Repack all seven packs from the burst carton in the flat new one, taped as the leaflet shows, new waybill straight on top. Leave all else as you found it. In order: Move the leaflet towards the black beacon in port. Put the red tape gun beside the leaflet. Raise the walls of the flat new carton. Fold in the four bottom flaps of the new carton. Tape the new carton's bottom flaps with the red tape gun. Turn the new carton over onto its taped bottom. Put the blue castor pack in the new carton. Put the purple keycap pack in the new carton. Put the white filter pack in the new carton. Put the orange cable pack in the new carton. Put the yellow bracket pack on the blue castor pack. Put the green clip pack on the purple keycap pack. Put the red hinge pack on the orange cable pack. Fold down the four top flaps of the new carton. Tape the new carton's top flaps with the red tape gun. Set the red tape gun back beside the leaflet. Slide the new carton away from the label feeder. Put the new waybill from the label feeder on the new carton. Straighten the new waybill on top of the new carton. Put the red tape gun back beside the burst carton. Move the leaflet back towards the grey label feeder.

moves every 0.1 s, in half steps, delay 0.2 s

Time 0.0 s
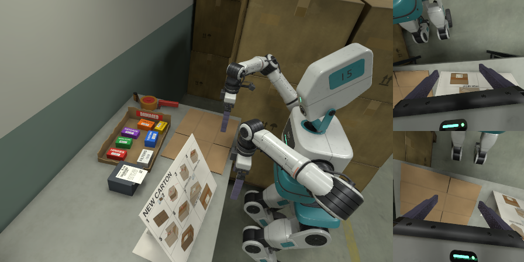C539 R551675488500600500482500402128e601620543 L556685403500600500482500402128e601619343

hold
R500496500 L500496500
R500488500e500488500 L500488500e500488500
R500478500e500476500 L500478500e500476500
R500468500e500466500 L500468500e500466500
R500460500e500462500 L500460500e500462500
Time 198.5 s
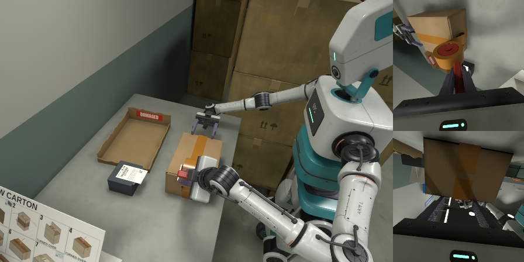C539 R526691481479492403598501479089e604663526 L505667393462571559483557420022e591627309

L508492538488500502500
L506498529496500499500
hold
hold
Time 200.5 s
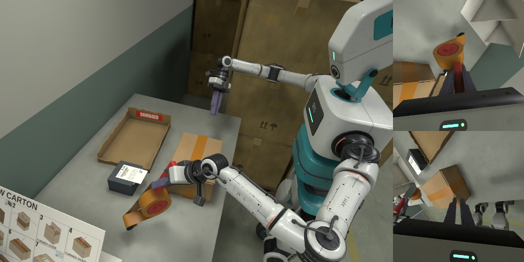C539 R539675505488582444569547555012e619636558 L482674384437573527424449460022e581628317

R526470539552452504500 L461546502447536526500
R526468539551450498500e474450488 L461544502446536524500
R525470536545456495500e476440488 L465544503444536522500
R515482521527474496500e491462494 L464544500442534521500
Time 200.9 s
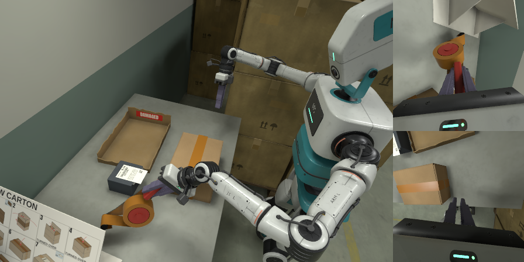C539 R546668515496599484536516592012e612623556 L472685385428567517434426513022e575632324

L465546501442532519500
L467546503441532517500
R500500500 L467546501439530517500
L470548499437530516500
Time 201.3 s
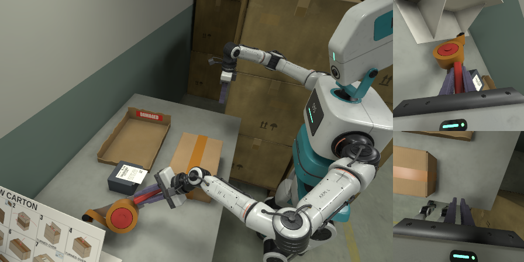C539 R548664519500600501520499598012e611619555 L465695385423563509451432554022e571634329

L472550500437528514500
L474550500437526512500
L476550500440524511500
L482556499450518508500
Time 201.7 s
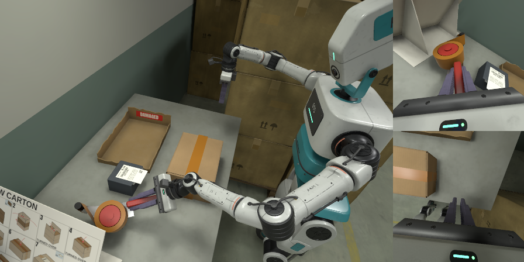C539 R548664519500600500521500598012e611619555 L458706385417556500474462589022e566639339

L488560498463512504500
L494554497481506503500
L499544496493502503528
L502522498
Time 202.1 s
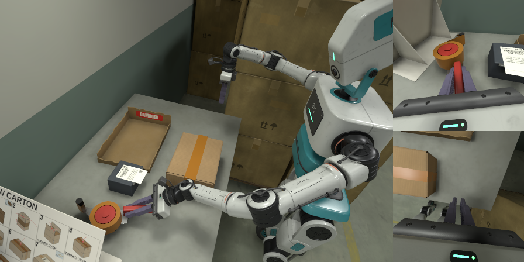C539 R548665519500600500521500598012e611619555 L454719386415551493489497599022e563645351

L502504500
hold
hold
hold
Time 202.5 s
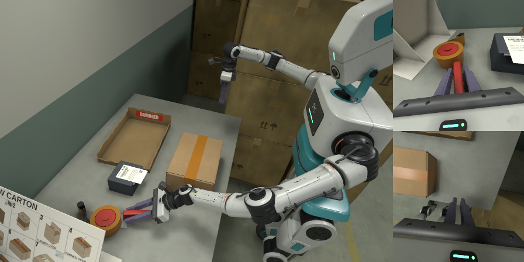C539 R548664519500600500521500598012e611619555 L454724385414550492491500600047e563649355

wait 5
L502500500
hold
hold
L500492500500498500500
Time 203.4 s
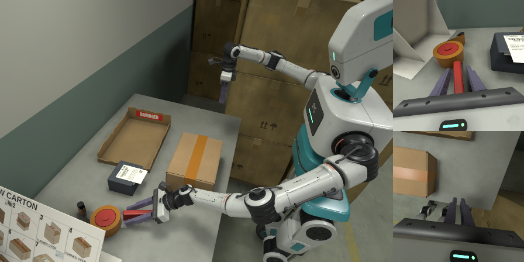C539 R548665519500600500521500598012e611619555 L454725385414550492490499600050e563649355

L502456500509494497500e494466477
L502420500521488495500e493446456
L506426501542478492500e499456455
R500500500 L510450504558468489500
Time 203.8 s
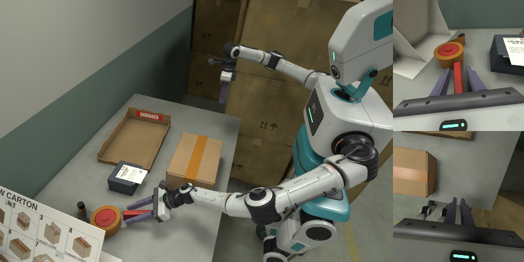C539 R548665519500600500521500598012e611619555 L454721385414551491488497599050e563646353

L512462504563462488500
L514464504563458486500
L517468505561456483500
L521468505559456485500
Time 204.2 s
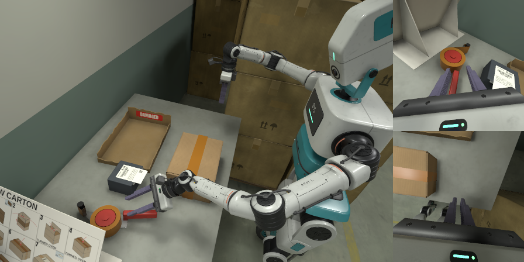C539 R548665519500600500521500598012e611619555 L457707386421561495462457582050e564639343

L525470506557454485500
L527474506555452482540
L531476507553450482540
L535478510551448482540e504490488
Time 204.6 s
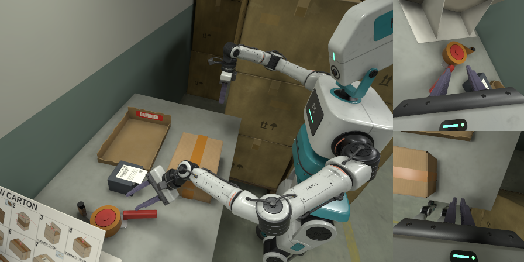C539 R548665519500600500521500598012e611619555 L461700387428570498437436544050e565638340

L537482510552446480540
L537484510550444480540
L541488509546444479520
L541488509544442479500
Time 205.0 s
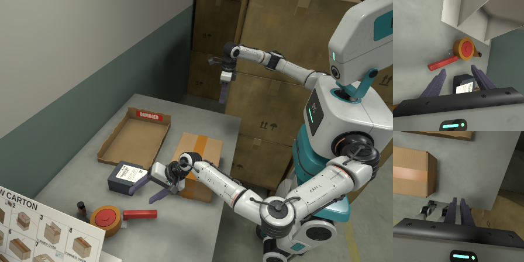C539 R548665519500600500521500598012e611619555 L468695389439579503421439488090e566637338

L543490511542440476500
L543492513540440476500
L543492513536438475500
L543494511534436475500
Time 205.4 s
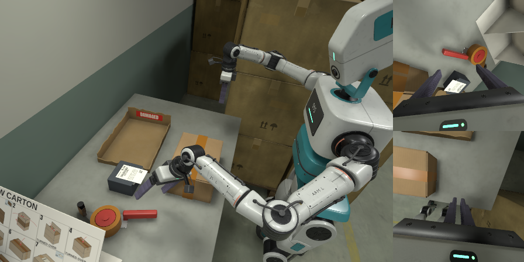C539 R548665519500600500521500598012e611619555 L479692392452587507434469432110e567638337

L545496511532436475500
L545496511530436474500e502502498
L545498511528434474500e500500500
L543500509526432474500
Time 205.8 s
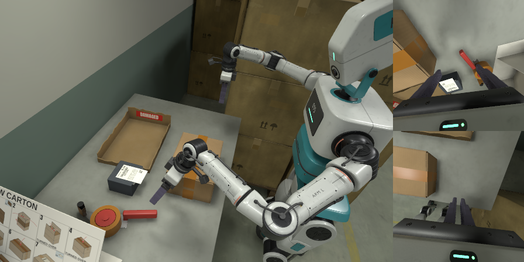C539 R548665519500600500521500598012e611619555 L487691394463592510466496406110e567640337

L545506511525432472500
L543510511523432471500
L541516510519432471500
L539522508515432470500
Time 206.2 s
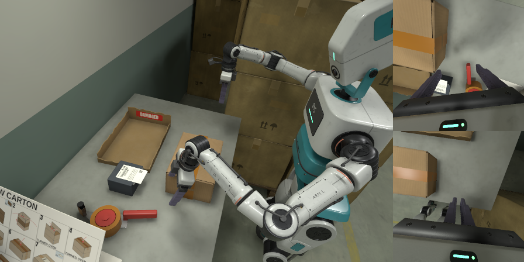C539 R548665519500600500521500598012e611619555 L497691397475596514518518403110e568641337

L533528509513432470500
L529532511511430469500
L524534512509430469500e498514516
L522540516507434469500
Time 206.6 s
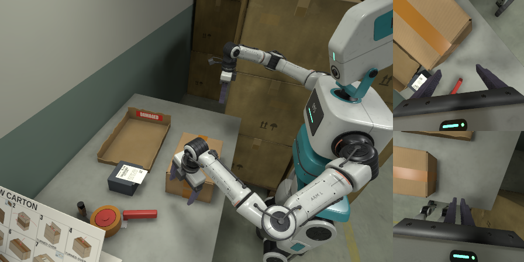C539 R548665519500600500521500598012e611619555 L505696399489598517568520429110e568645339

L517556521504446474500
L514568527501462482500
L509548518499480492500
hold
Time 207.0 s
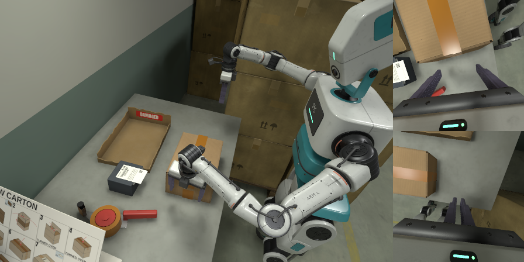C539 R548665519500600500521500598012e611619555 L511708403504598520596502474110e568651345

hold
L498498500500500500500
hold
hold
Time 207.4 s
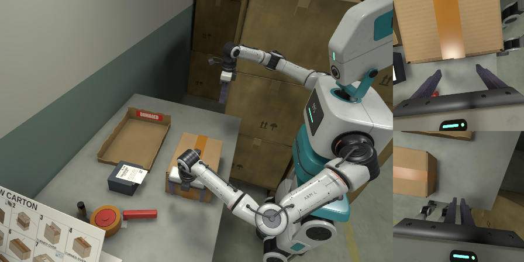C539 R548665519500600500521500598012e611619555 L511712405504598520598500479110e568652346

L501518508
L501536516
L504542525500502500500
L505534531
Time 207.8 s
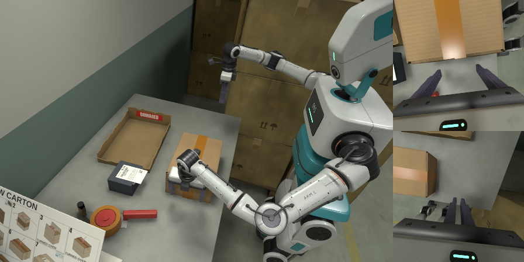C539 R548665519500600500521500598012e611619555 L511713405505598521598500480110e568653347

L510520540
L511506548500500502500
L515500561
L517498572
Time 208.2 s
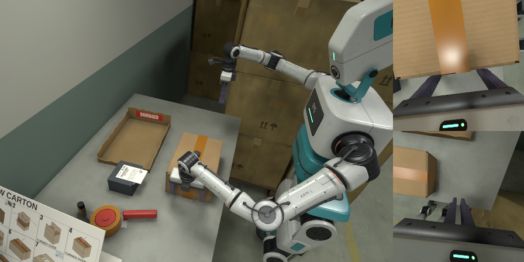C539 R548665519500600500521500598012e611619555 L512720412505598520598499479110e568656352

L518496576e489500543
L516498575e489498545
L517498574
L517498574
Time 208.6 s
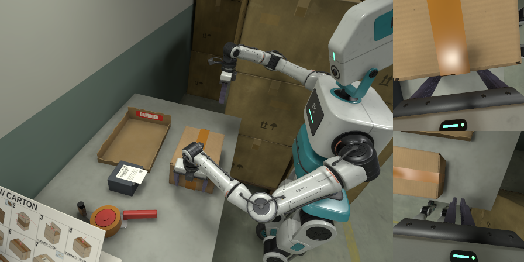C539 R548665519500600500521500598012e611619555 L516720426504598520598500479110e566657360

L517498574
L517500572
L516500563
L512500551
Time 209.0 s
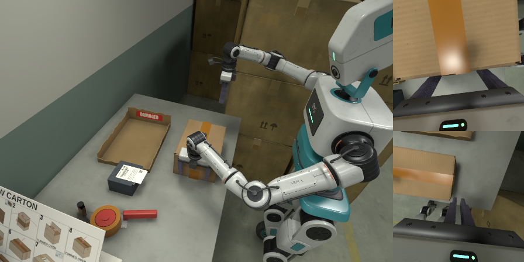C539 R548665519500600500521500598012e611619555 L519720442504598520598500479110e564657371

L506500527
hold
hold
L483474467503500507500
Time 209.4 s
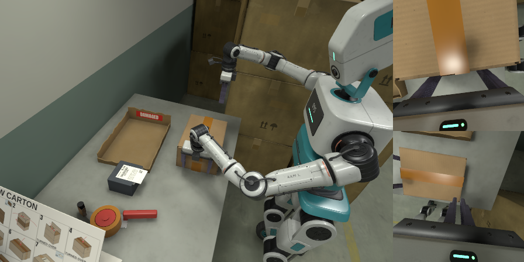C539 R548665519500600500521500598012e611619555 L521720452504598520598500479110e564657379

L464452434505500519460e495492416
L443454426510500538460
L428470440512500554460
L419478451513498561460
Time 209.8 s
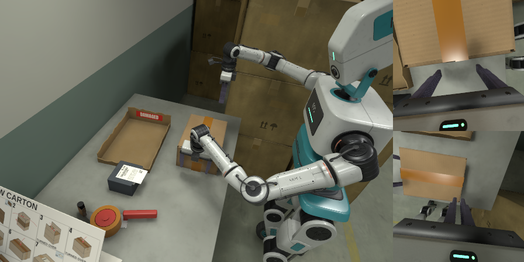C539 R548665519500600500521500598012e611619555 L516714443494597523597511479110e565657364

L414482454512498563460
L410486455510498564465
L409486459510496566500
L409486461508494566500e543530468
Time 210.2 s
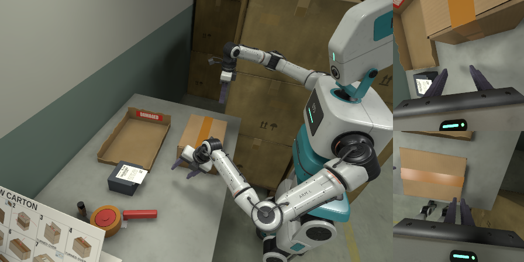C539 R548665519500600500521500598012e611619555 L500709433456585530584550482070e571660350

L411488464506494564500e544542493
L409496472507494560500e552570530
L418508479504494551500e558586566
L454514485502496529500e542558555
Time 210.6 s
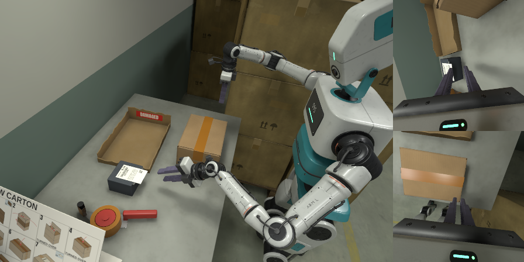C539 R548664519500600500521500598012e611619555 L481706424421552532551585488035e580667344

L485510492
L496502497500498502500
hold
hold
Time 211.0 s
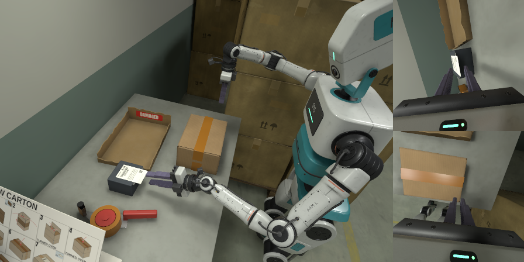C539 R548664519500600500521500598012e611619555 L470707421410531531529595490035e588678353

L479502507
L459504514e481502544
L455506517e478498549
L463504514e478492537
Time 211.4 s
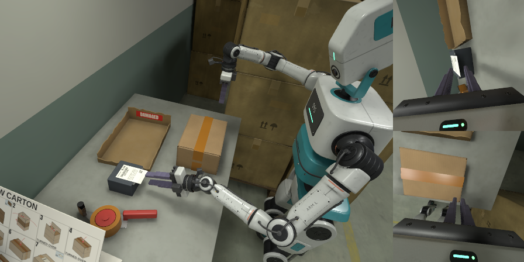C539 R548665518500600500521500598012e611619555 L468708422410531530529595490035e587678355

L479500507e485492518
hold
hold
L500500500500500500465
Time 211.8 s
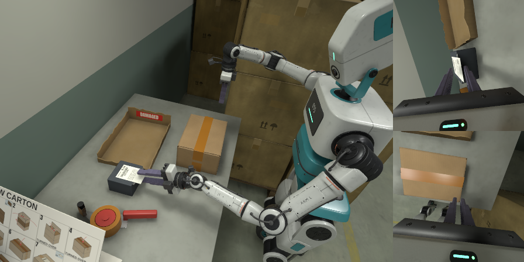C539 R548665519500600500521500598012e611619555 L460708424410531530529595490035e583677362

L500500500
hold
hold
hold
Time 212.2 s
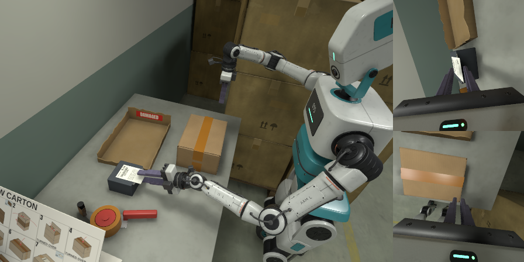C539 R548665519500600500521500598012e611619555 L460708424410531530529595490020e583677362

hold
hold
hold
L511482498
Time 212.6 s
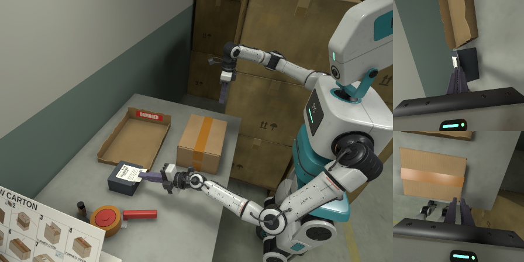C539 R548665519500600500521500598012e611619555 L460708424410531530529595491000e583677362

L521458495
L532432491
L536414491500502500500e497476441
L539394498500516498500e481446418
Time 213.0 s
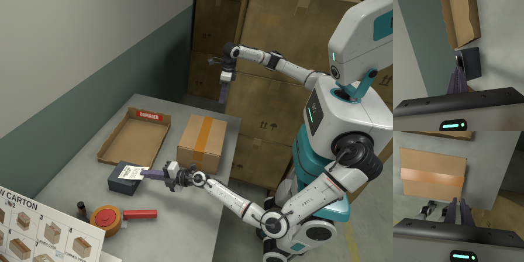C539 R548665519500600500521500598012e611619555 L463702424410531530529595490000e583677359

L541380507501532496500e469416402
L544374515501540496500e464392405
L543372523501542496500e466380420
L540376527500542498500e471384441
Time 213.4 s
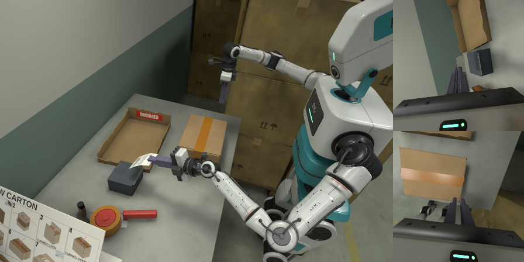C539 R548665519500600500521500598012e611619555 L472678424416532544529595486000e580666342

L538382528502540498500e478394458
L543384535504540499500
L554382545504542501500
L574396560504544501500
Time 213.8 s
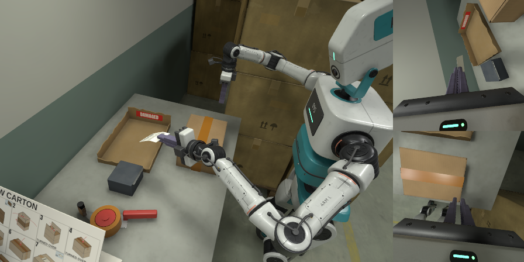C539 R548665519500600500521500598012e611619555 L481653430433533567525594478000e574642329

L592420573504544501500
L606450584506544501500
L612480586508544501500
L612514585508544501500
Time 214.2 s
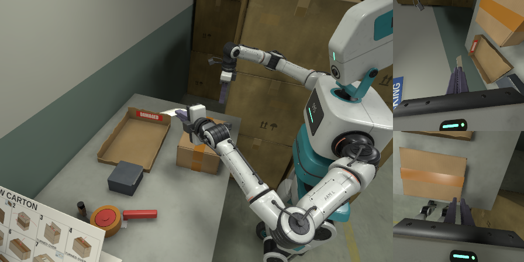C539 R548665519500600500521500598012e611619555 L498633444458531585517595474000e571632328

L607542580508542501500
R498504489 L593570567510542502500
R494508473e489488492 L576594555510542504500
R491512464e485486490 L562612542512542504500
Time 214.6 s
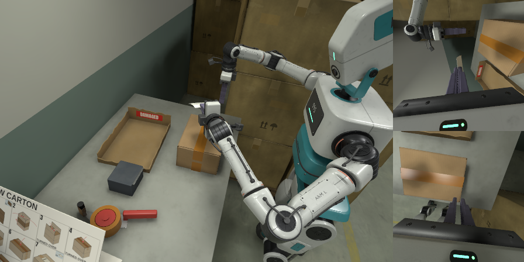C539 R548665518500600500521500598012e611619555 L522638462487526596508597475000e568639335

R492512462e482496487 L551618534512542504500
R493512465e480500485 L545618537512538504500
R493512465 L539614547510532504500
R493510465 L529580537506520503500
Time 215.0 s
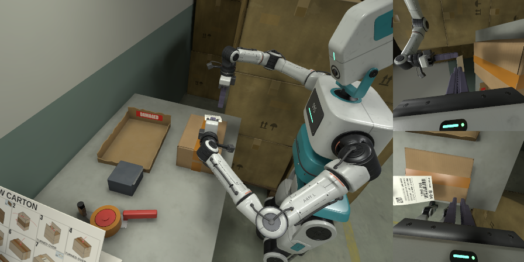C539 R547667511500600500521500598012e608617553 L535662472518517597499598483000e571658348

R494510463 L512532516502508502500
R496508473
R498504489
hold
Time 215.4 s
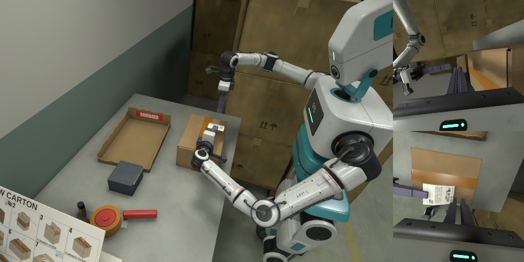C539 R545669503500600500521500598012e604618549 L540676478530513595496599488000e573667361

hold
R499518494 L498520500
R498536489 L498538500
R498544488 L498546502e507510507
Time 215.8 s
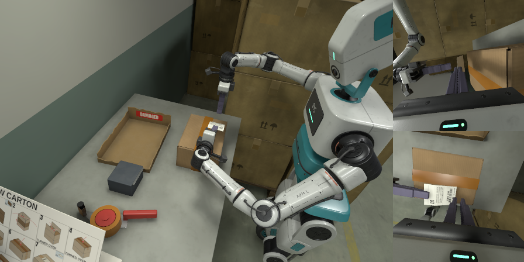C539 R545670502500600500521500598012e603618548 L540676478529514595495599487000e573667361

R498542488 L498542502500498500500
R498542486 L498534500
R496540485 L500524500
R496542487 L500518500
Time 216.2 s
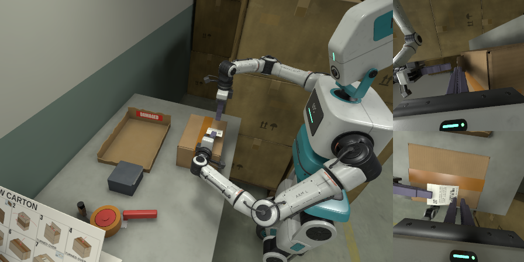C539 R545680500500600500521500598012e602622547 L540686478529514595496599487000e574669363

R498542489 L498518500
R499546492
R499544494
R500534498
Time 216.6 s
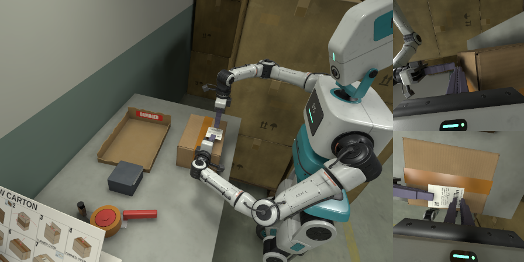C539 R544689497500600500521500598012e601627546 L539690478529514595496599487000e575671364

R498522500 L500500500500500500520
hold
R500510500
hold
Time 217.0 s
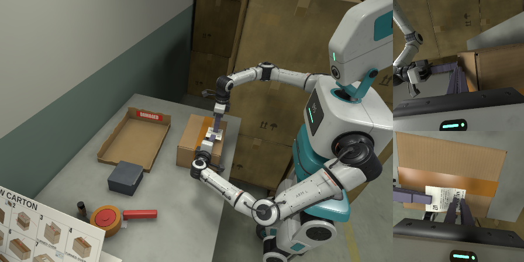C539 R544694496500600500521500598012e601630545 L539690478529514595496599487000e575671364

L502502502
hold
hold
hold
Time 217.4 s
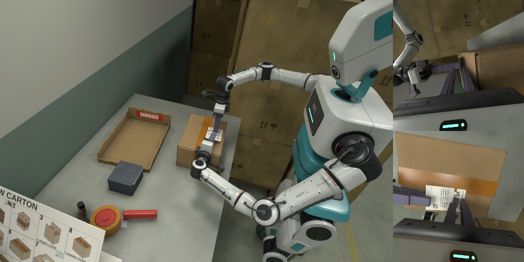C539 R544694496500600500521500598012e601630545 L540689478529514595496599487020e575671364

hold
L497498493
L496494485
L492492472
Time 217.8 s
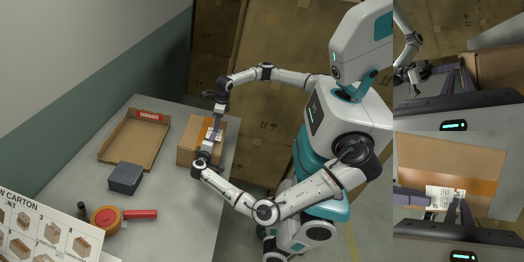C539 R544694496500600500521500598012e601630545 L540689478529514595496599487020e575671364

L490494460
L489498456
L488502458
L494508475
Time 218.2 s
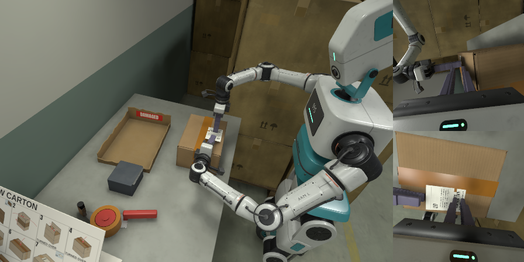C539 R544694496500600500521500598012e601630545 L538688471529514595496599487020e576670360

R500508500500500500518 L497514491
R500508498
R499508494500500500538 L498506502
R496508485
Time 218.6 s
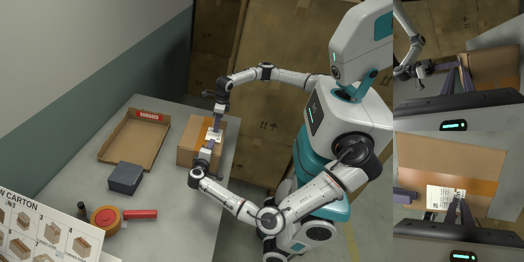C539 R544694496500600500521500598012e601630545 L537690466529513595496599487020e577670357

R496508475498498500540
R495508469498498500529e484498483
R495508467498500500526
R495508467
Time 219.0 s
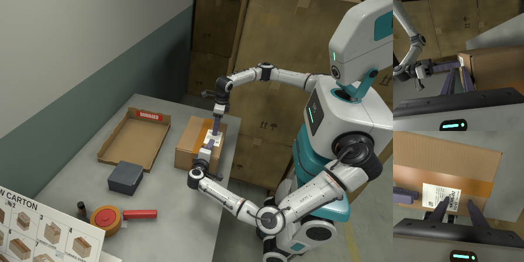C539 R544694495500600500520500598068e600630544 L537690466529513595496599487020e577670357

R494506475
R495506481
R496506487
R499506492
